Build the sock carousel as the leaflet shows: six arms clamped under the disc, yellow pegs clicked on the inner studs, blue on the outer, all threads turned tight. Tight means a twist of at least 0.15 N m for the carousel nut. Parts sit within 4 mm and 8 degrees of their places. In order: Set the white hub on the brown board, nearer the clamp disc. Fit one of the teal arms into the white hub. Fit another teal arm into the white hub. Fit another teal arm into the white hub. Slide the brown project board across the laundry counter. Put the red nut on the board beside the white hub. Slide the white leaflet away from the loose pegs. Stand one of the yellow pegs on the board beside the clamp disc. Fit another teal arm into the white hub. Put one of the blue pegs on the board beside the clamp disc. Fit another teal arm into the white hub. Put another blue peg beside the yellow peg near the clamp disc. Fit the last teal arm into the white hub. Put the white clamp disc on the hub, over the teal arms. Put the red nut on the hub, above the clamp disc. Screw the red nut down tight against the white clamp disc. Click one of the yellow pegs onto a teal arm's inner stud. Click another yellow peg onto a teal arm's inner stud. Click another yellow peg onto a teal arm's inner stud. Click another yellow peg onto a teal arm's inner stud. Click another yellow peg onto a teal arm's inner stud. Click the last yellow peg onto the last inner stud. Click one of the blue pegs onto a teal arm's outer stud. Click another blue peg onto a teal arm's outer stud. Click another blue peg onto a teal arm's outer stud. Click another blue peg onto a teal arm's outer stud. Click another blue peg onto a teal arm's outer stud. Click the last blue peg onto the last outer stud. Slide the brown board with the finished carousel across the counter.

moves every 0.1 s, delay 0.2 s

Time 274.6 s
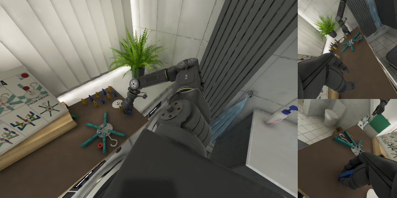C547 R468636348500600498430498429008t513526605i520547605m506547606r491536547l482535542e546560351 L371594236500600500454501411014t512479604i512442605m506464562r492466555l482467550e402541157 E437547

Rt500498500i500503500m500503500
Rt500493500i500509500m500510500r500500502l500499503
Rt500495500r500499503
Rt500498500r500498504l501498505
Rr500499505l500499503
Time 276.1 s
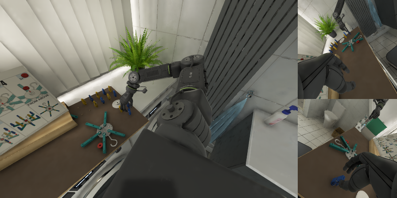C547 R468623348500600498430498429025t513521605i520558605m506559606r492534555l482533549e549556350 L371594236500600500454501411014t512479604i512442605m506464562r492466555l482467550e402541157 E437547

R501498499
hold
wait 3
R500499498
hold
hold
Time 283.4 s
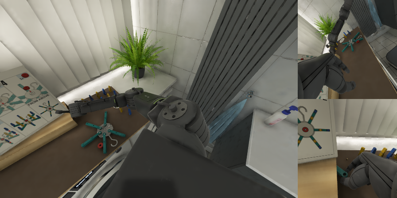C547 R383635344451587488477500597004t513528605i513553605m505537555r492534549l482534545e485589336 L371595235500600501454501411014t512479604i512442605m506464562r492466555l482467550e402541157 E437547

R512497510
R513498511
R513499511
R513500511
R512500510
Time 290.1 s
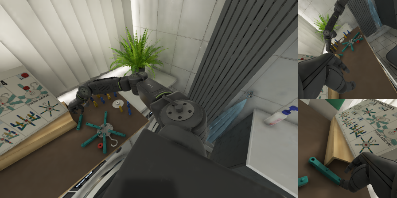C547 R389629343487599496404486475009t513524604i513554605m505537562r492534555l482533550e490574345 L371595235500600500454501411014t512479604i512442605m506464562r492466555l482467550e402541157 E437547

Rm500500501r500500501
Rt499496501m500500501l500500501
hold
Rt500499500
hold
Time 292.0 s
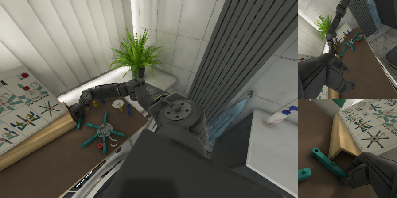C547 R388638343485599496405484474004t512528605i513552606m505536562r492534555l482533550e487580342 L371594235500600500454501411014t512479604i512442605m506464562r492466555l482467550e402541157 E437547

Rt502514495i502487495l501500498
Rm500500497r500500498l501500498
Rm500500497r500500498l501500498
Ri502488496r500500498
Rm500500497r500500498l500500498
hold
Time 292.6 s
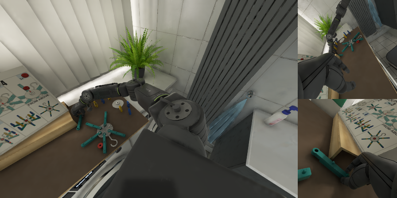C547 R388639343485599496405484474002t513529604i513550605m505537558r492534552l483533547e487580342 L371594235500600500454501411014t512479604i512442605m506464562r492466555l482467550e402541157 E437547

R502495499m500500498r500500498l500500498e499496501
R502487499m500500498r500500498e499490504
R501477500
R501470499
R502466500m500501498r500501499l500501499
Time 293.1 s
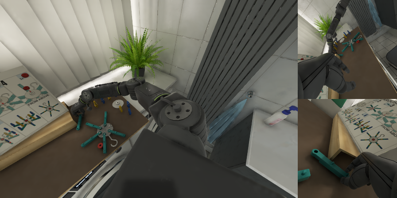C547 R388637343485599496405484474002t513529604i513551605m505537555r492533549l482533544e488578343 L371595235500600500454501411014t512479604i512442605m506464562r492466555l482467550e402541157 E437547

R503465500
R510468499500503500500
R521472499500509500500
R538481498500517499500r499501499l500501499
R557488497500525499500
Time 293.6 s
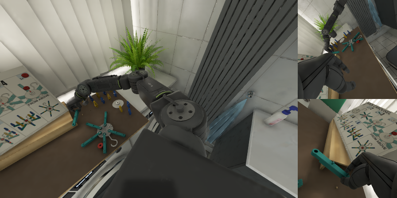C547 R390624343485599497404484476002t513529604i513551605m505538552r492534548l482534543e490572346 L371595235500600500454501411014t512479604i512442605m506464562r492466555l482467550e402541157 E437547

R571494495499530500500
R579497495499534501500
R581499495499536501500
R581501495500537501500
R580506496500537500500
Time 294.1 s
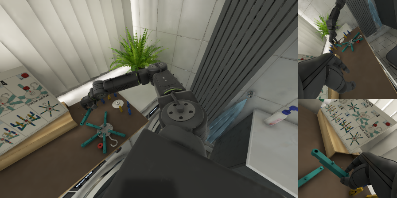C547 R414620342485599502402485513002t513529604i513551605m505538552r491535547l482535543e513566354 L371594235500600501454501411014t512479604i512442605m506464562r492466555l482467550e402541157 E437547

R579513496500536500500
R573520497500533500500
R565527497500529500500
R550530498500523500500
R534530498500515499500
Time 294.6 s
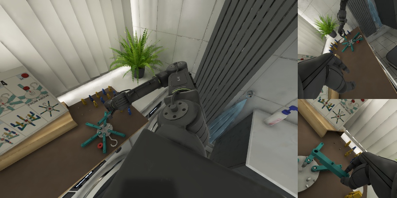C547 R445625341487599509420484558002t513529604i513551605m505538552r491535547l482535543e536565353 L371595236500600500454501411014t512479604i512442605m506464562r492466555l482467550e402541157 E437547

R519524499500509499500
R510515499
hold
hold
hold
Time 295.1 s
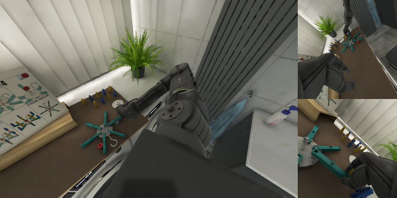C547 R456635341489599511432485571002t513529604i513551605m505538552r491535547l482535543e540566352 L371595236500600500454501411014t512479604i512442605m506464562r492466555l482467550e402541157 E437547

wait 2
R500500500498501500500
R500501499497501500500
R500503499497501500500
R501505499
R501507499
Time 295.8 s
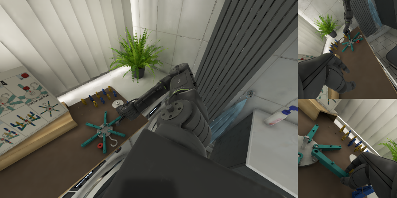C547 R457635341489599510432486572002t513529604i513551605m505538552r491535547l482535543e540566352 L371595236500600500454501411014t512479604i512442605m506464562r492466555l482467550e402541157 E437547

R501507500
R501507500
R501507500e496501501
R501506499
hold
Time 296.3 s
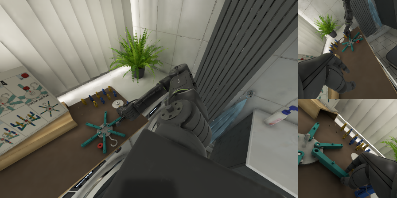C547 R457638341490599508433487573002t513529604i513551605m505538552r491535547l482535543e540567352 L371595236500600500454501411014t512479604i512442605m506464562r492466555l482467550e402541157 E437547

hold
R501500500
hold
hold
Rt501512496i502486495r500501500
hold
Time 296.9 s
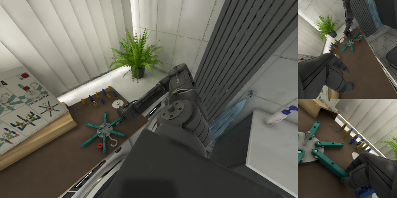C547 R457639341489599508433487573002t513529604i513551605m505538552r491536547l482535543e539567352 L371595236500600500454501411014t512479604i512442605m506464562r492466555l482467550e402541157 E437547

R500500499
Rt501511497i502488496
Rt501505499i501494499
R501500499t501500500i500501500
Rt500499500
Rt500498500i500502500
Rt500498500i500502500
Rt500498500
Rt500497500
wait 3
R501489500
R501475500
R501456499m500499503r500500501l500499502
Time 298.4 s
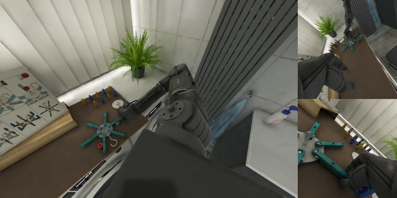C547 R457639340490599508433487573008t512525604i513554605m505538552r491536547l482535543e539567352 L371595236500600500454501411014t512479604i512442605m506464562r492466555l482467550e402541157 E437547

R502443498m500499505r500499503l500498504
R502449498i500501500m500499506r500497504
R502468498t500499500m500500503r500499505l501499505
Rm500500502
Rm500500502r500501503
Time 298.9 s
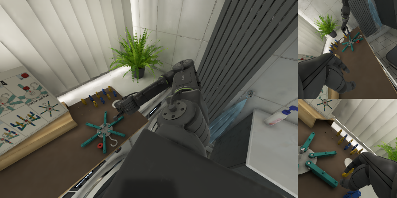C547 R457623340489599508433487573009t512524604i513555605m506536557r491534550l482533546e543561352 L371595236500600500454501411014t512479604i512442605m506464562r492466555l482467550e402541157 E437547

Rr500500502
Rm500500502l500500501
hold
Rt500495501i500507501m499500506
Rt500484502i501517502m499504522
Rt500473500i504526500m498523538
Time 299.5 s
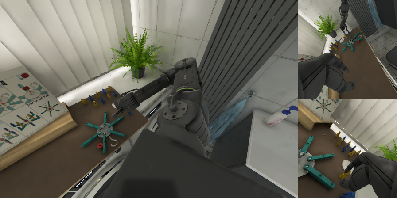C547 R457620340490599508433487573010t512524604i513556605m506536561r492534555l482533550e544560352 L371595236500600500454501411014t512479604i512442605m506464562r492466555l482467550e402541157 E437547

Rt501472498i504525497m499544536r500500501
Ri505516497m498545521
Ri504508498m503532505
Rt500497499
hold
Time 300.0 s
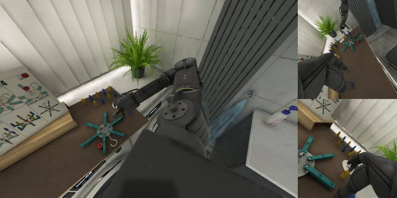C547 R457620340490599508433487573076t513493604i517587605m503575605r492534555l482533550e544560352 L371595236500600500454501411014t512479604i512442605m506464562r492466555l482467550e402541157 E437547

hold
Rm500501500
hold
R500499501t500506501i500495501m500498500
R494499513499496499500t500512501i500490501m500492500
R487500530498491497500t500515501i500486501m500487500
R479501547497486496500t500513500i500488500m500487500
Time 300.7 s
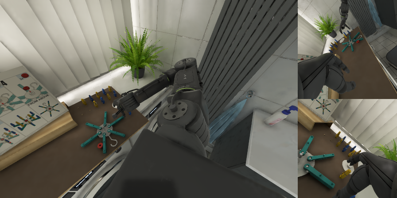C547 R457620340490599508433487573080t513491604i520588605m506589605r492534556l482533550e544560352 L371595236500600500454501411014t512479604i512442605m506464562r492466555l482467550e402541157 E437547

R474502559496483495500t500512500i500488500m500488500
R472507562496482495500i500489500m500488500
R473514561497482495500t500506500i500495500m500495500
R478521550498485497500i500497500m500495500
R483525538499489498500t500503500m500499500
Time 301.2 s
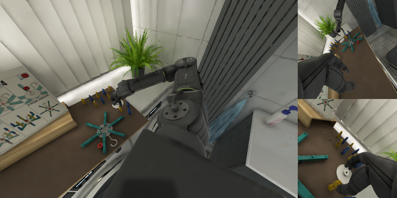C547 R449621358496600502420496560045t513511605i520568605m506570605r492534556l482533550e543559352 L371595236500600500454501411014t512479604i512442605m506464562r492466555l482467550e402541157 E437547

R490520523500493499500t499500500
R495512512t500501500i500498500m500499500
Rt500506499i500496499m500496499r500500499l500500499
Rt500501500i500499500m500498500r500499500l501500500
Rt500499500i500501500r500499500
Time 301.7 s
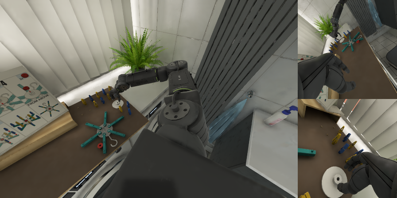C547 R442630372500600499411501546038t513514605i520564605m505566605r492534556l482533550e535563353 L371595235500600500454500411014t512479604i512442605m506464562r492466555l482467550e402541157 E437547

Rr500500501
Rt500498500
hold
R501506498
R501514496r500500499
R501520496
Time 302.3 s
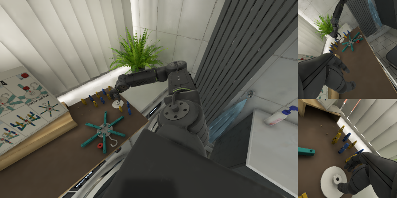C547 R442630373500600499411500546037t513515604i520564605m505564605r492534556l483533550e535564353 L371595236500600500454501411014t512479604i512442605m506464562r492466555l482467550e402541157 E437547

R501521497t500502500i500499500m500499500
R501517499t500505500i500495500m500495500
R501511499
R501505499501500500500t500504500i500495500m500495500
R501502499t500504500i500495500m500495500
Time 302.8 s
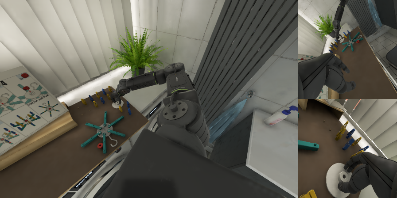C547 R442638372500600499411500546031t513517604i520561605m505561605r492534555l483533550e533566353 L371595236500600500454501411014t512479604i512442605m506464562r492466555l482467550e402541157 E437547

Ri500495500m500495500
Rt500504500i500495500m500495500
Rt500504500i500495500m500495500
Rt500501500i500499500m500499500
Rt501508498i499497499m500497499r500500499l500500499
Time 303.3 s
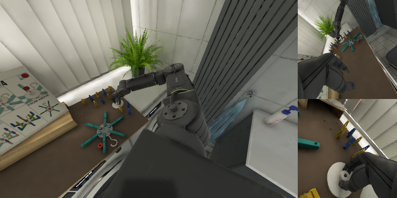C547 R442638372500600500411500546021t513521605i520554606m506555605r492534555l483533550e533567353 L371594236500600500454501411014t512479604i512442605m506464562r492466555l482467550e402541157 E437547

Rt501515496i499494498m499494497r500500497l500500498
Rt502519494i499492497m499492496
Rl501500498
R501497499t501518495i499491498m500491497r500500498l501500498e498496501
R501489499r500500498
R500477497500499500500r500500498l500500498
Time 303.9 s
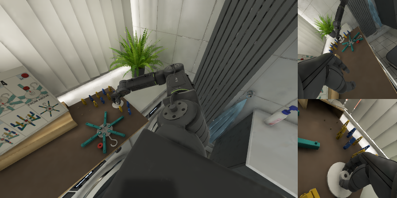C547 R442638372500600500411500546018t513523604i520553605m505554605r492533553l483533548e533567353 L371595236500600500454501411014t512479604i512442605m506464562r492466555l482467550e402541157 E437547

R500464493500497500500
R499455485500494500500i498491497r500500498l500500498
R497450475500490500500
R495453463500485500500
R493464450500479500500r500501499l500501499
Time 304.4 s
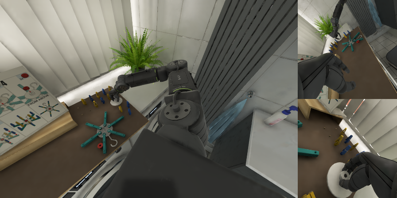C547 R442627370500600500410500543017t513523604i520552606m505554605r492533550l482533545e535563353 L371595236500600500454501411014t512479604i512442605m506464562r492466555l482467550e402541157 E437547

R492477438500474500500
R491488429500471500500
R490495425499468500500r499501499l500501499
R490501423499468500500
R490508427499469500500e474508503
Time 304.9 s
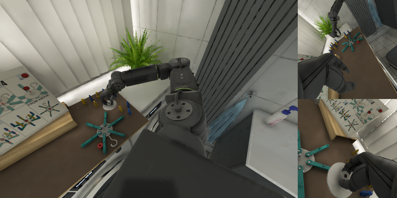C547 R439615348500600501401500512017t513523604i520552606m505554605r492534548l482534544e536560354 L371595236500600500454501411014t512479604i512442605m506464562r492466555l482467550e402541157 E437547

R492516436499473500500e472510502
R494522450499479500500r500501499l500501500e474513500
R497525467500486500500
R499523481
R500515491t501513496i499494497m500493497
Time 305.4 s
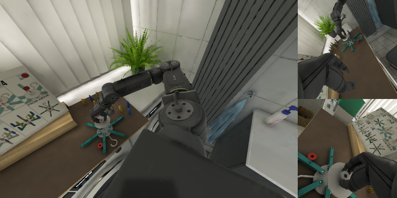C547 R435621322500600500403500475017t513523604i520552606m505554605r491535547l482535543e527564355 L371595236500600500454501411014t512479604i512442605m506464562r492466555l482467550e402541157 E437547

Ri499494498r500501500
hold
hold
R501500499
hold
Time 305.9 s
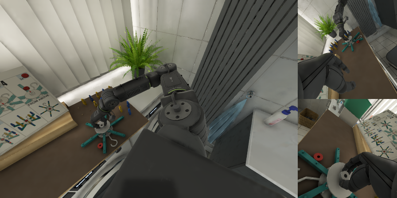C547 R434626319500600501404500471018t513522604i520552605m506554605r491536547l482535543e524567354 L371595236500600500454501411014t512479604i512442605m506464562r492466555l482467550e402541157 E437547

R501500500499499500500
R500501501499499501500
R500501502499499501500
hold
R501502500
R501504500
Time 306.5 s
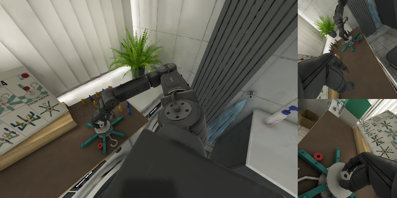C547 R434626319499600499405499470018t513522604i520552605m506554605r491536547l482535543e524567354 L371595236500600500454501411014t512479604i512442605m506464562r492466555l482467550e402541157 E437547

R501506499
R501507499
R501507499
R501507500
R501507500
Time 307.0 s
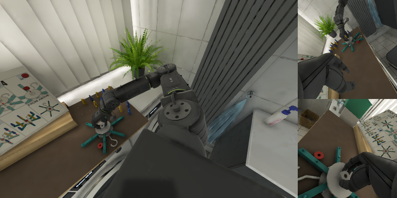C547 R434629319499600499405499469018t513522604i520552605m506554605r491536547l482535543e524568354 L371595236500600500454501411014t512479604i512442605m506464562r492466555l482467550e402541157 E437547

R501507500
R501507499
R501507499
R501507499
R501507500
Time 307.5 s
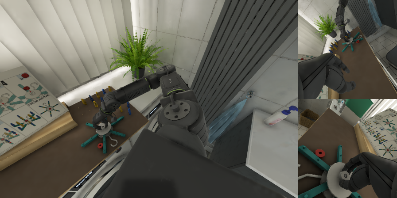C547 R434632319499600499405499469018t513522604i520553605m506554605r491536547l482535543e524569354 L371595236500600500454501411014t512479604i512442605m506464562r492466555l482467550e402541157 E437547

R501507500
R501507500
R501505499t502513497
hold
R501499500t502515496i498492497m499492497
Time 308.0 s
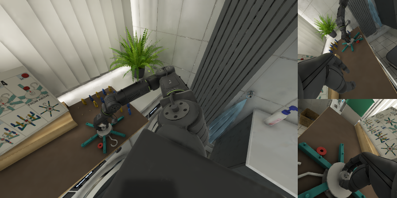C547 R434635320499600499405499470018t513522604i520553605m506554605r491536547l482535543e523570354 L371595236500600500454501411014t512479604i512442605m506464562r492466555l482467550e402541157 E437547

hold
hold
hold
hold
R501500499
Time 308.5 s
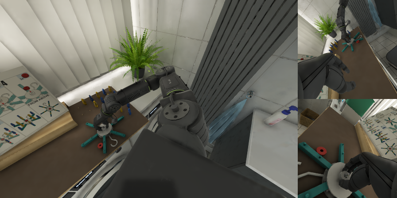C547 R434635320499600499405499470018t513522604i520552605m505553605r491536547l482535543e523570354 L371595236500600500454501411014t512479604i512442605m506464562r492466555l482467550e402541157 E437547

Rt501510497i499495498m500495498
Rt500502500i500499500m500499500
Rt500499500i500501500m500501500
Rt500499500i500501500m500502500
Rt500498500i500502500m500502500
Rt500498500i500503500m500502500
Rt500493500i500508500m500507500r500500501l500500501
Rt500491500i500508500m500508500r500498505l501498504
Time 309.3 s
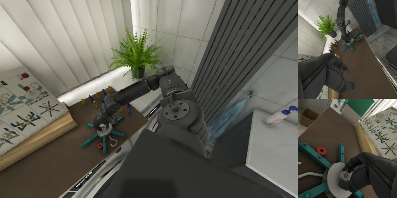C547 R434635319499600499405499470022t513520604i520555605m505556605r491536547l482535543e523570353 L371595236500600500454501411014t512479604i512442605m506464562r492466555l482467550e402541157 E437547

Rt500491500i500506500r500499503l500499503
Rt499493500i500503500m500504500r500498503l500498504
Rr500498503l500499503
Rm501502500
R501497500r500500503l501500502
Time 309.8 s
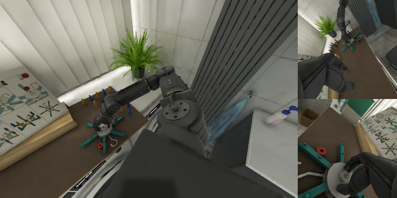C547 R434635319499600499405499470041t513510604i520564605m505564605r492534552l482533547e523570353 L371595236500600500454501411014t512479604i512442605m506464562r492466555l482467550e402541157 E437547

R500488500t500504500i500499500m500499500
R496478503t501511499i500496499m500495499r500501500l501500500
R488472509t501517498i499493499m499492498r500500498l500500498
R477470517t500501500i500502500m500501500r500500501l500500501
R465472526l500500501
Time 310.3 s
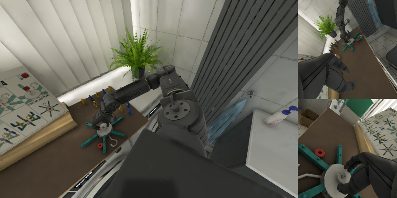C547 R433631320499600499405499470033t513516604i520561605m505562605r492534554l482533549e524569354 L371595236500600500454501411014t512479604i512442605m506464562r492466555l482467550e402541157 E437547

R455474533
R448476538
R447478539
R450479537500501500500
R459483531e459496492
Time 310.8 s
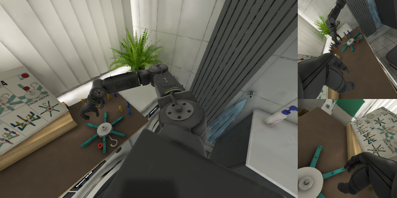C547 R417620332500600499405500469036t513515604i520564605m505564605r492534556l482533550e514568354 L371595236500600500454500411014t512479604i512442605m506464562r492466555l482467550e402541157 E437547

R474488520
hold
hold
hold
hold
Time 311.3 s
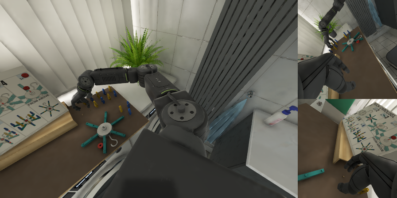C547 R404615342500600498405500470037t513515604i520564605m505564605r492534556l482533550e500566351 L371595235500600500454501411014t512479604i512442605m506464562r492466555l482467550e402541157 E437547

hold
hold
R500500499
R500500500
hold
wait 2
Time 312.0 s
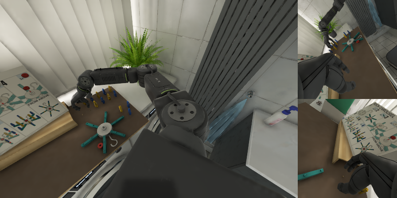C547 R404615342500600499405500470037t513515604i520564605m505564605r492534556l482533550e500566351 L371595235500600500454501411014t512479604i512442605m506464562r492466555l482467550e402541157 E437547

B500498500
B498491500
B494478500
B491465501
B488454501
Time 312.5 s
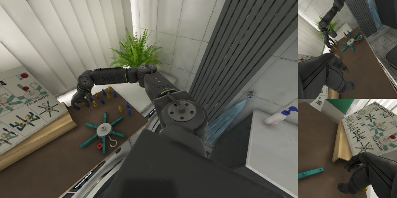C547 R404615343500600499405500470037t513515604i520564605m505564605r492534556l482533550e500566352 L372595236501600501454501411014t512479604i512442605m506464562r492466555l482467550e403541157 E437547

B487447500
B486444500
B486445501
B487449501
B489457501
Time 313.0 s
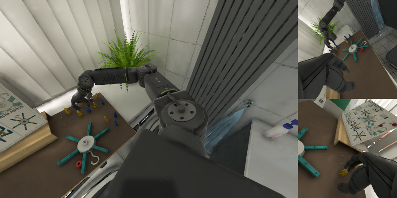C547 R404615342500600499405499470037t513515604i520564605m505564605r492534556l482533550e497566348 L371594235500600500454500411014t512479604i512442605m506464562r492466555l482467550e399541154 E437547

B492467501
B495480500
hold
hold
hold
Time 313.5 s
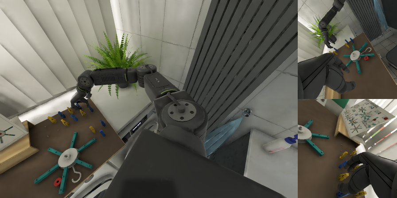C547 R403615341500600499405499470037t513515604i520564605m505564605r492534556l482533550e498566349 L370594235500600500454500411014t512479604i512442605m506464562r492466555l482467550e400541155 E437547

hold
hold
hold
hold
hold
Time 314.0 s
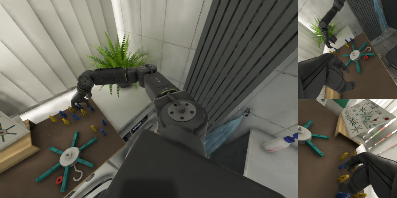C547 R404615342500600499405500470037t513515604i520564605m505564605r492534556l482533550e500566351 L371595236500600500454501411014t512479604i512442605m506464562r492466555l482467550e402541157 E437547

hold
hold
hold
hold
E503500
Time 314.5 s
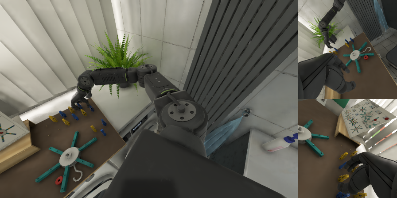C547 R404615342500600499405500470037t513515604i520564605m505564605r492534556l482533550e500566351 L371595236500600500454501411014t512479604i512442605m506464562r492466555l482467550e402541157 E437547

E520501
E548502
E582503
E611504
E632506
